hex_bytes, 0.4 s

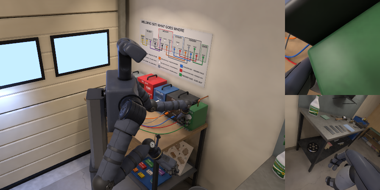R 184 954 978, 14 98 13, 92 -9 -38, 23, tips 15 28 124, 24 66 126, 6 66 125, -10 41 66, -22 39 60. L 393 1065 1626, 36 90 -25, 58 -42 -70, 8, tips 14 -35 124, 25 -57 125, 9 -58 125, -10 -41 57, -21 -41 52. Base. Camera 1938, 1 44 90, 100 -3 0

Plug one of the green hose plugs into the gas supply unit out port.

800800800800800800C2680080080080080080080080080080080080080080080089282F80F8097F87F9FFF8087FD7F38008008008008008007F47F77EE7FB7F47F5800800800
